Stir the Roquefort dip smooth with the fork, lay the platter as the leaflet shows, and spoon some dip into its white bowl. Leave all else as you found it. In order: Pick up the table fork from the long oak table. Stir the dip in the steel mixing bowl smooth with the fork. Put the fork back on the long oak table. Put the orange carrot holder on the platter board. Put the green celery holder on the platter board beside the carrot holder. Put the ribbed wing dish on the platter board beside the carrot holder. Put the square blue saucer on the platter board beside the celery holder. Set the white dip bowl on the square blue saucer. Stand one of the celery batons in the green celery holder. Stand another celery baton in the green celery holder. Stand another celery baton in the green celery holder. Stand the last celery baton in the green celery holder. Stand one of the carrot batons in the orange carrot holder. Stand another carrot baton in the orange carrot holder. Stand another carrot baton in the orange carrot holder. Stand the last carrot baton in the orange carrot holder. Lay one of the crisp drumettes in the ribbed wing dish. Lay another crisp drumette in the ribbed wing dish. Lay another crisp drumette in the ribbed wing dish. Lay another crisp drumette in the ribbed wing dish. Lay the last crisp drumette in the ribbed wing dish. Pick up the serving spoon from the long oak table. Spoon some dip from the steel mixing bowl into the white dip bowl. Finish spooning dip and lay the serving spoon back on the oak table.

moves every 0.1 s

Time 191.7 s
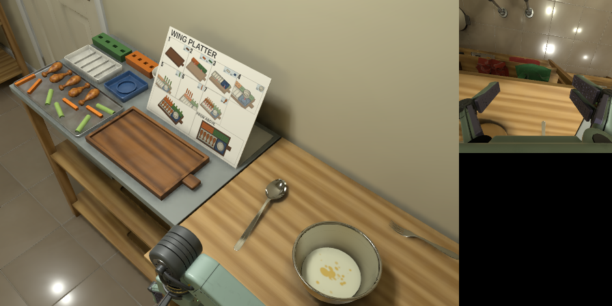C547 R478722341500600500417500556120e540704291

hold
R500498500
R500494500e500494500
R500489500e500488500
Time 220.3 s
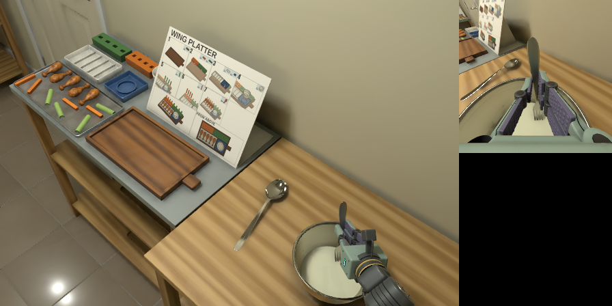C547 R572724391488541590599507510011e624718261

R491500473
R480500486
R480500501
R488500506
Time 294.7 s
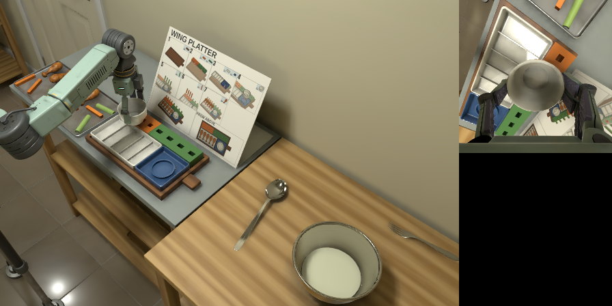C547 R425728505499600500520500598090e370687437

R533498444499520499500
R533498444499520499500
R533498443500520499500
R533498444500520499500
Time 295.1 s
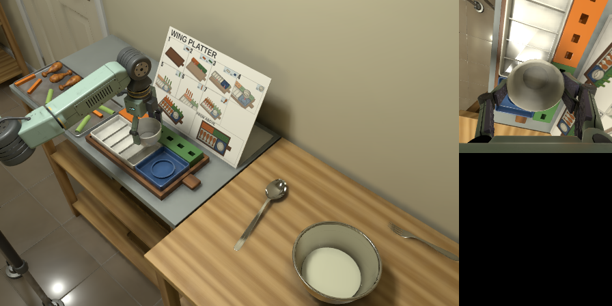C547 R439727481499600501548500588090e367687432

R530498448499519499500
R524501458499515500500
R519505468499511499500
R512510481499507499500
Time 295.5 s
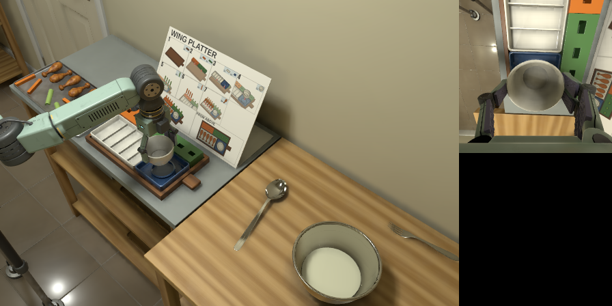C547 R449729464500600500565500576090e367687432

R505512493
R501509499
R500505500500500500500
hold
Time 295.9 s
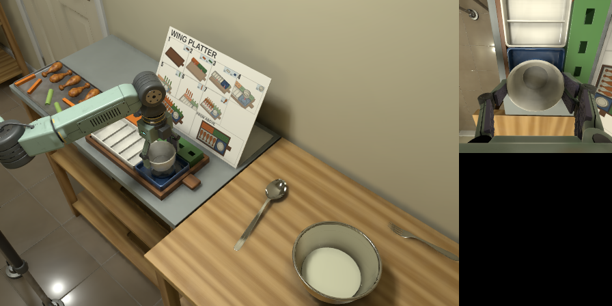C547 R450732463500600500566500575090e367689432

hold
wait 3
R500501501
R499502501
R499504501
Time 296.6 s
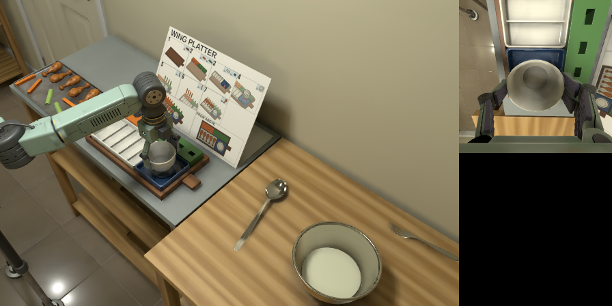C547 R450733463500600500566500575090e367690432

R499504500
R500505500
R500505500
R500505500
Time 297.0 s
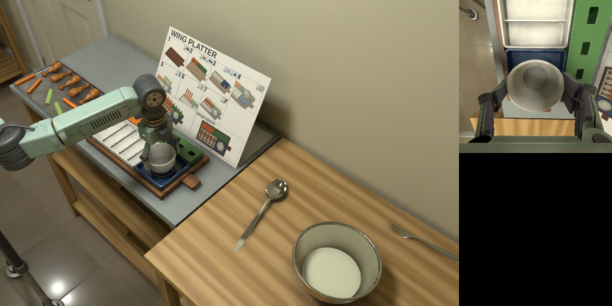C547 R450735464500600500566500575090e367691431

R500505500
R500506500
R500506500
R500505500
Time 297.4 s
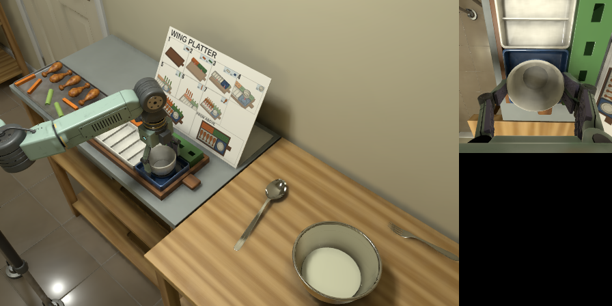C547 R450738464500600500566500575090e367692431

R500503500
R500502500
R500502500
hold
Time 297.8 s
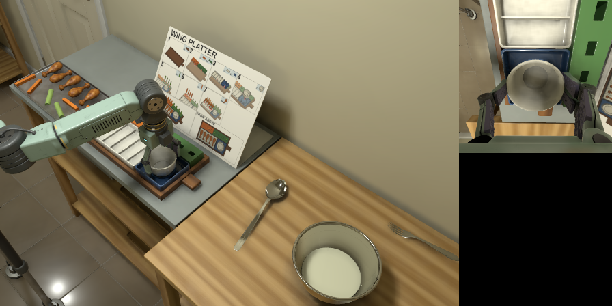C547 R450739463500600500566500575090e367692431

hold
hold
R500500500
hold
hold
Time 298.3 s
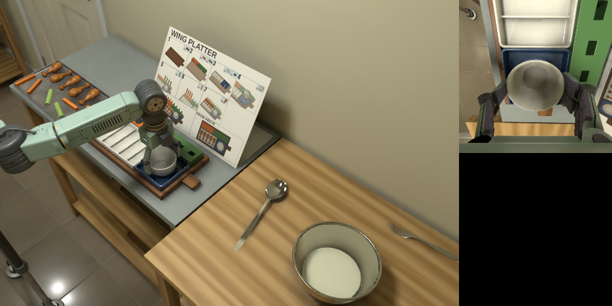C547 R450739463500600500566500575090e367692431

hold
hold
hold
hold
hold
R500500500500500500514
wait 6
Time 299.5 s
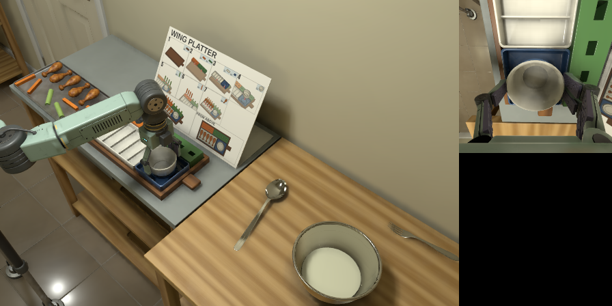C547 R450739463500600500566500575098e367692431

hold
hold
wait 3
R500499500
R500495500
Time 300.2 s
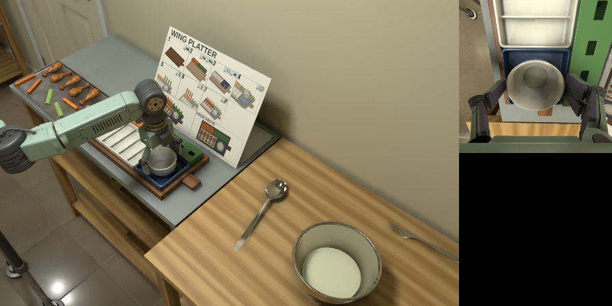C547 R450738463500600500566500575104e367692431

R499489501
R499482501
R500478500
R500481500
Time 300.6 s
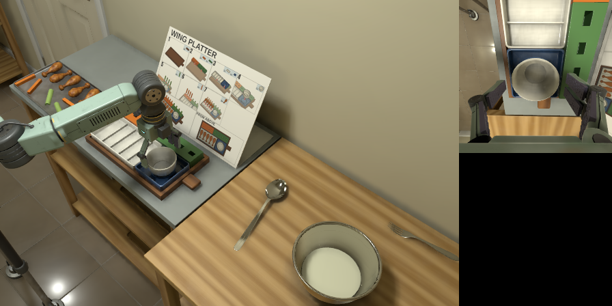C547 R450731464500600500566500575104e367689432

R500489500
R500495500
hold
hold
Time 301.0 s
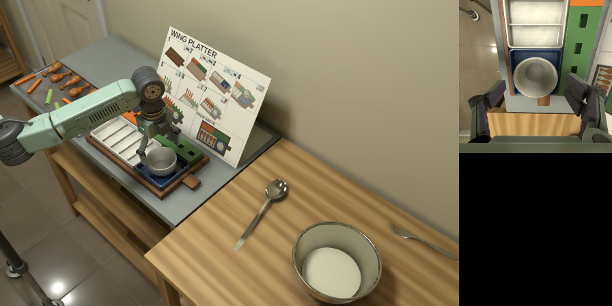C547 R450729464500600500566500575104e367687433

R500499500500500500460
R497492502500501500460
R492486507500504499460
R477491519499511499460
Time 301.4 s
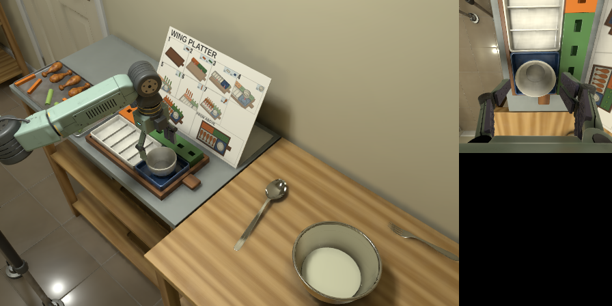C547 R447725466501600500569500572085e366686432

R461502532499517499460
R453509539498521499460
R452510540499522499460
R450510541499522500464
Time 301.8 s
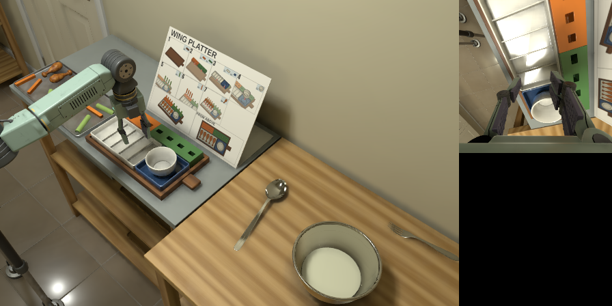C547 R427728482503600497588499548049e359684426

R450510541499522500500
R451510541499522501500
R452510540499522501500
R451510540499522500500
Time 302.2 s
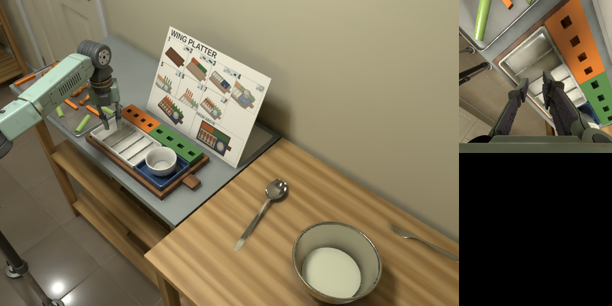C547 R406733499502600493599499517026e357679426

R450510541499522500500
R452510540499522501500e515499515
R454510538499521501500e518501518
R463508531499517501500e517501518
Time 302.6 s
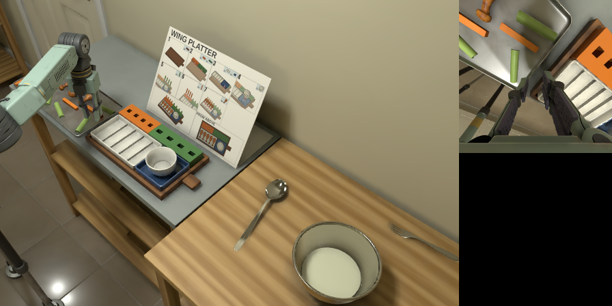C547 R386737514500600490599499487026e362676432

R471506524499513501500e518509515
R480504517500509502500e514510510
R487503512501506501500
R492501507500503501500
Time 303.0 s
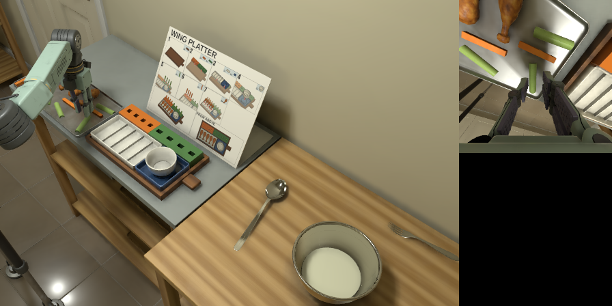C547 R378738521498599490597500474026e367678437

R496501503500502500500
hold
R500500500
hold
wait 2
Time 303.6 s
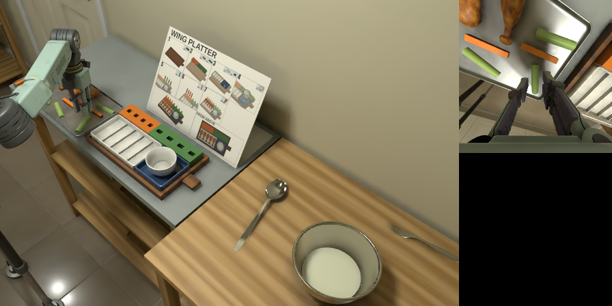C547 R377739521498599490596500473026e367677438

R500505502
R500511503
R500518503500499501500
R500522502
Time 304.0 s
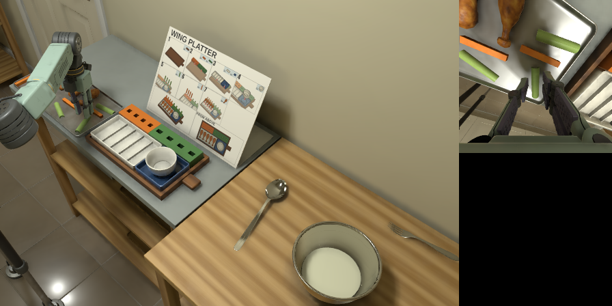C547 R377743522497599490596500474027e369679439

R500518501500500500500
R500511500
R500505500
hold
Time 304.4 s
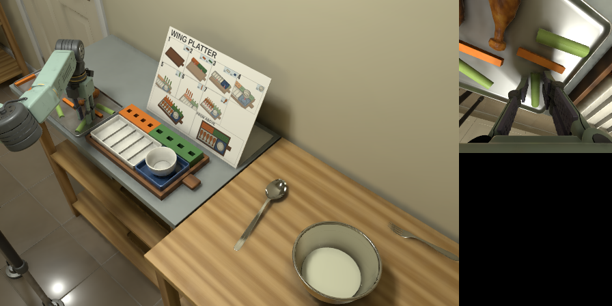C547 R377748522497599490596500473027e370681439

hold
R500501500500500500483
hold
hold
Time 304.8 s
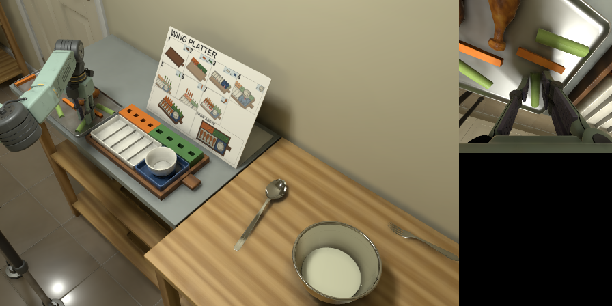C547 R377748522498599490596500473021e370681439

hold
hold
hold
R500500500500500500493
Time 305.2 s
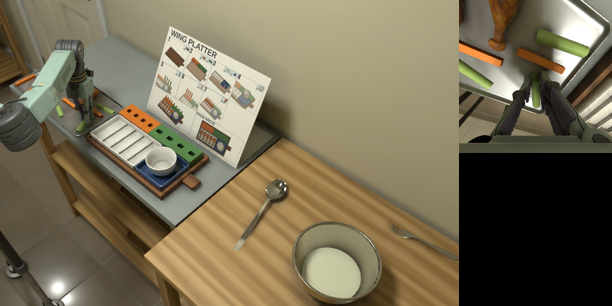C547 R377748522497599490596500473015e370681439

R500500500500500500504
hold
hold
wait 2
R500490500
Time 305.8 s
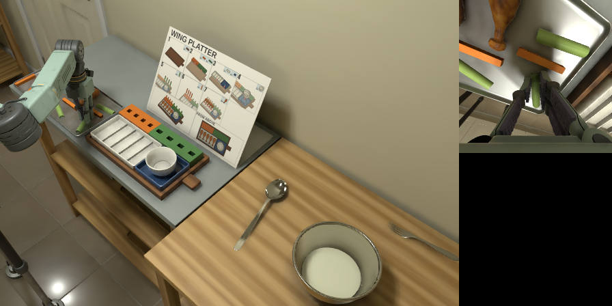C547 R377748522497599490596500473015e370681439

R501477500501500500500
R507459498505501499500
R515450494510503497500
R529459487519506494500
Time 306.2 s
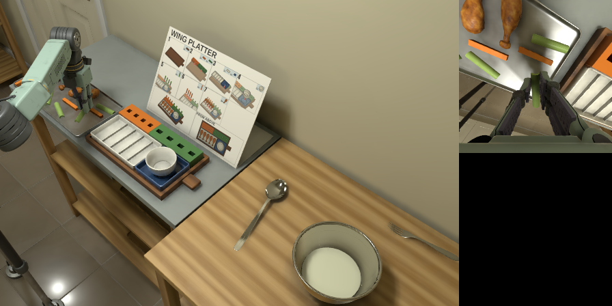C547 R381733522500600498596500472015e365678434

R542476482528509491500
R555487477536511486500
R560491475539512482500
R564492473540513479500
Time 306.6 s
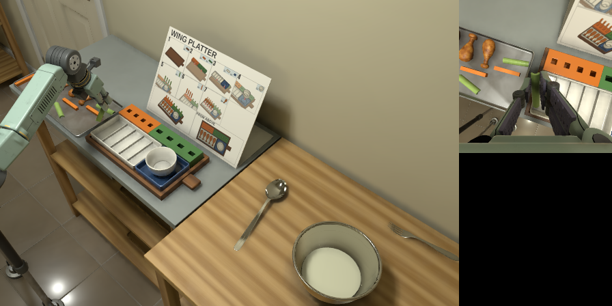C547 R402725513520588543591501458015e348702412

R561491473538512478500e459595484
R554492475533511479500e471598504
R546494479527510481500e483592520
R542495482524510483500e489582530
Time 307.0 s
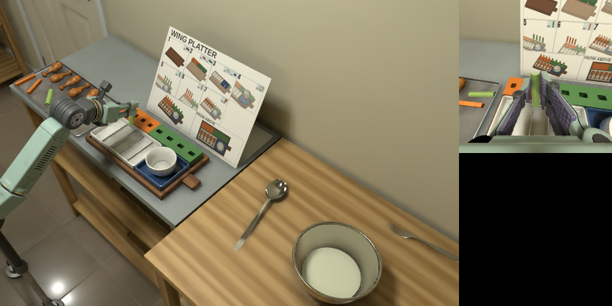C547 R425721503549549572583500444015e335741412

R539495483522509484500e492568533
R533497485519507485500
R526502489514506488500
R518507493510505491500
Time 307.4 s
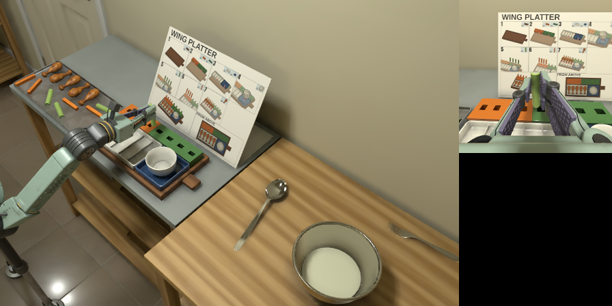C547 R439720496563517576577500436015e332763424

R509512496
R503513498502501498500
R501508500
R500504501
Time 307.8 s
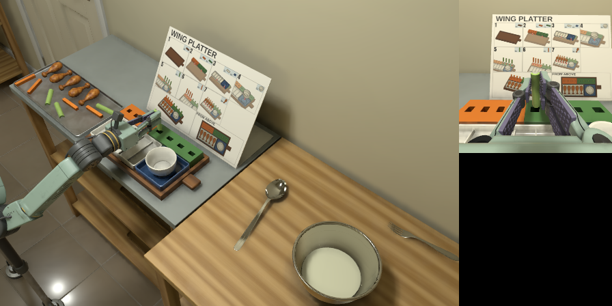C547 R442725495566510575575500434015e330769428

hold
R500501500
hold
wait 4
R500500500500500501500
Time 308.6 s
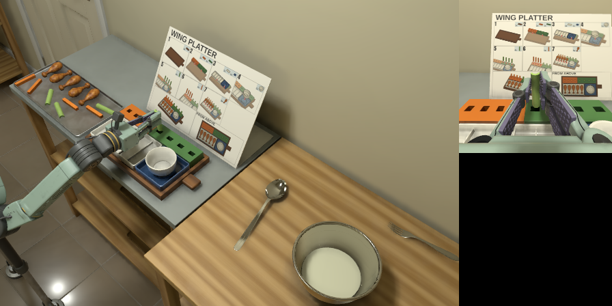C547 R442725495565510575575500434015e330770428

R500502501501500502500
R500503501502500502500
R500504501
R500504500500500501500
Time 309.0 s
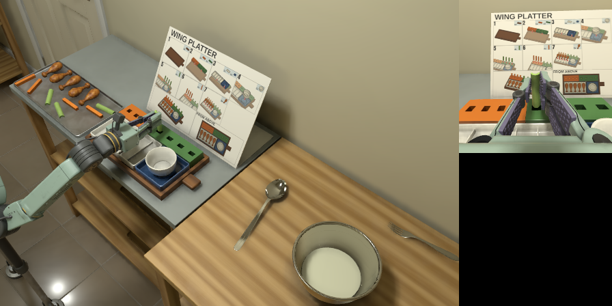C547 R442726496565511575575503434015e329770429

R500504500
R500504500
R500505500
R500505500
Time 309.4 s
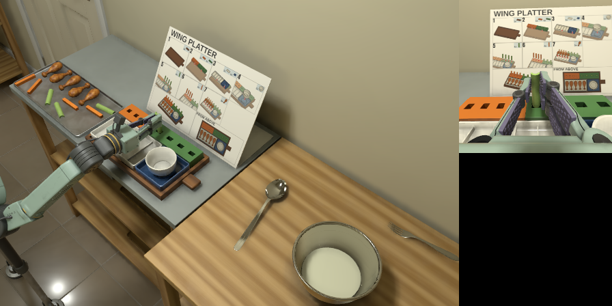C547 R442728496565511575575503434015e329771429

R500505500
R500506500
R500506500
R500506500
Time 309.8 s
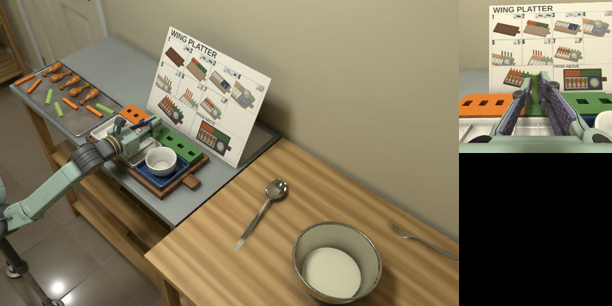C547 R442731496565511575575503434015e328772430

R500506499
R500506499
R500504500
R500502501
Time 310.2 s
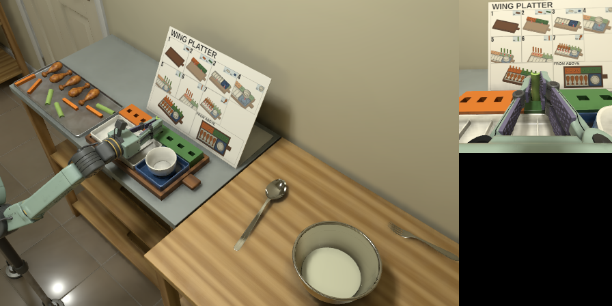C547 R442733496565511575575503434015e327774431

hold
hold
R500500500500500500511
hold
hold
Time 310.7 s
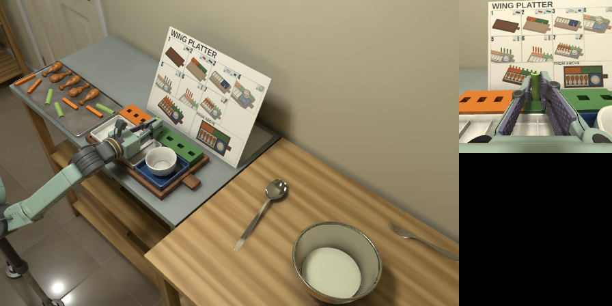C547 R442733496565511575575503434019e327774432

hold
hold
hold
R500499500
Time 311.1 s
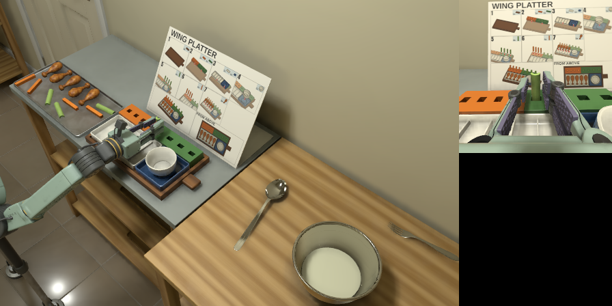C547 R442733496565511575575503434026e327774432

R500492500
R500481500
R500464500499498501500
R500450500498496503500
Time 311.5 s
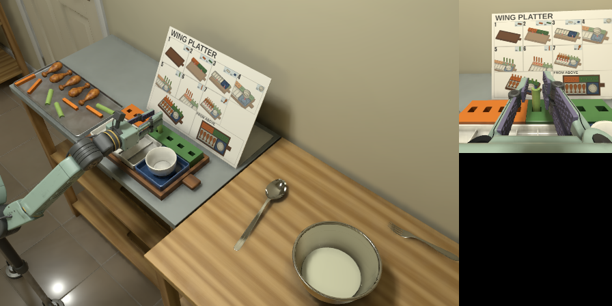C547 R442722496563513576577503436026e331768428

R501456501493490507500
R501474503488482512500
R501490503482474515500
R500502503477470515500
